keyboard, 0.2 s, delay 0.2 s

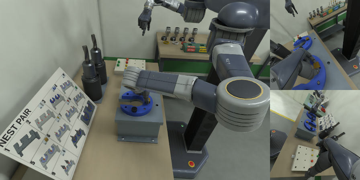R 89 365 1097, 0 100 0, -39 0 -92, 71, tips 15 -12 123, 16 104 124, 6 44 75, -10 40 66, -22 40 59. L 73 490 521, 24 97 -1, -5 0 -100, 7, tips 15 -33 124, 15 -65 125, 6 -45 63, -10 -43 56, -22 -42 51. Base. Camera 656, 2 64 77, 100 -3 0

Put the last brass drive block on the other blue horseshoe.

R> a12 r16 s10 e1 x24 thumb 0 8 0 index 1 -2 1 L> z4 thumb 0 3 0 index 0 -5 0
